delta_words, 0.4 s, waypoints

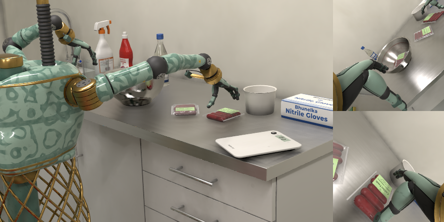R 179 537 1920, 4 100 -3, 74 -1 67, 81, tips 13 -32 89, 18 110 90, 4 111 91. L -331 403 2082, 3 100 2, -75 3 -66, 81, tips 13 10 103, 18 -89 104, 3 -89 105. Camera 588, -1 28 96, 100 4 0

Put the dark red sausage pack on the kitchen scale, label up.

R right 2 down 32 away 7 ccw 1t500499499i500500500m500500500 L away 1
